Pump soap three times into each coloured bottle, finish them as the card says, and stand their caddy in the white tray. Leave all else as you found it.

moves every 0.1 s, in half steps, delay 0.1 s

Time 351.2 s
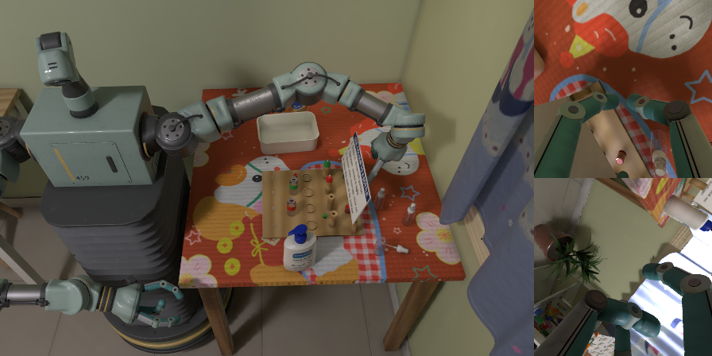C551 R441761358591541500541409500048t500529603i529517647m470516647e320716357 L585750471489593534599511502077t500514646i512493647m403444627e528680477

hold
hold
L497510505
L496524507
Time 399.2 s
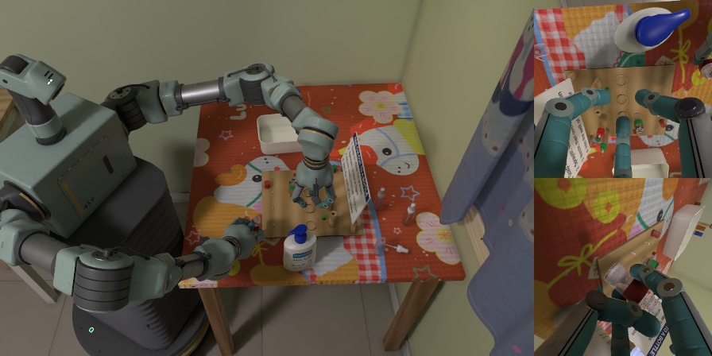C551 R488755414529561574542423548029t500529603i520506652m482504651e431673333 L531728421500600500411500455033t500525647i521488646m479488647e495680481

R458554582519472459500 L550550629502530499500
R476548545512480469500 L549550627502528499500
R489540518 L547554620500526500500
R494534508 L541554607500526500500
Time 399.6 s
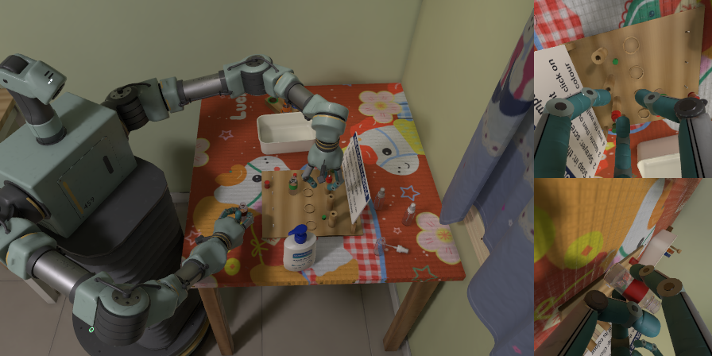C551 R480765431528544585514410542029t500529603i520506652m482504651e431703330 L541739446500600500404500473033t500525647i521488646m479488647e492685498

R496530501501498498500 L530550579500522500500
R496526501 L517540549501516498500
R498518499 L506524521
hold
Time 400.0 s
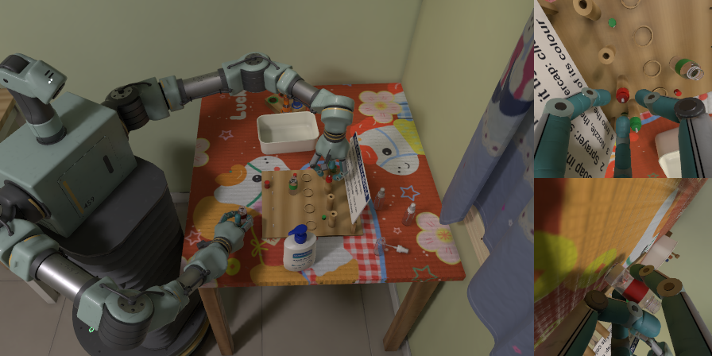C551 R480770431528543586511410542029t500529603i520507652m482505651e431707331 L547747459500600500401500484033t500525647i521487646m479488647e491689503

L496500501500502500500
L498498501
hold
hold
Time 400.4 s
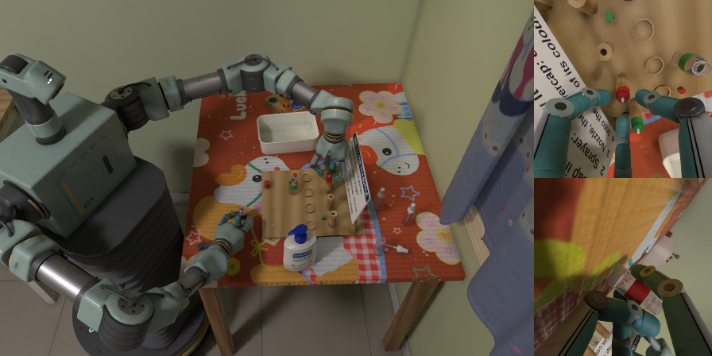C551 R480770431528543586511410541029t500529603i520508653m482506651e431708331 L547748459500600500401500486033t500525647i521487646m479488647e491689503

hold
hold
hold
L498494499
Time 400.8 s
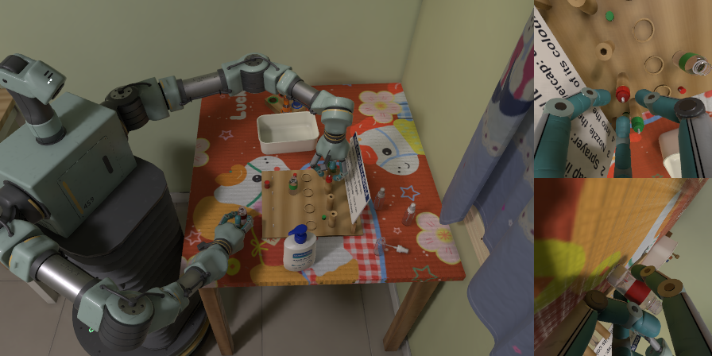C551 R480771431528543586511410541030t500529603i520508653m482506651e431708331 L547748459500600500401500486033t500525647i521487646m479488647e491689503

hold
hold
hold
hold
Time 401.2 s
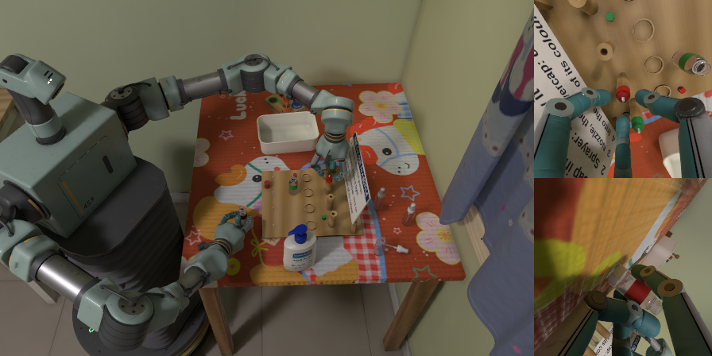C551 R480771431528543586511410541030t500529603i520508653m482506651e431708331 L547748459500600500401500486033t500525647i521487646m479488647e491689503

hold
hold
hold
L496516501500498500500
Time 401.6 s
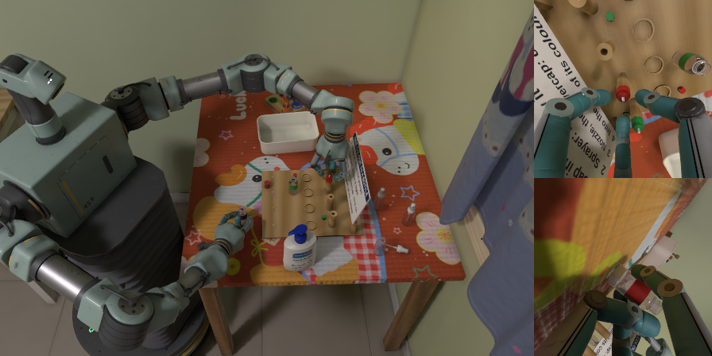C551 R480771431528543586511410541030t500529603i520508653m482506651e431708331 L547748459500600500401500486033t500525647i521487646m479488647e491689503

L496536501
L497546503
L498540501
L498524501
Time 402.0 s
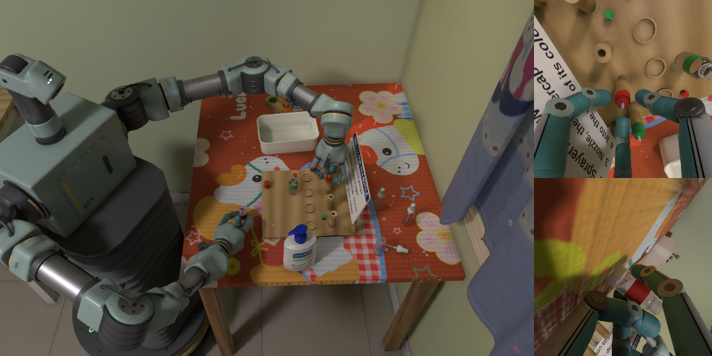C551 R480771431528543586511410541030t500529603i520508653m482506651e431708331 L547754460500600500401500485033t500525647i521487646m479488647e491692503

hold
hold
hold
hold
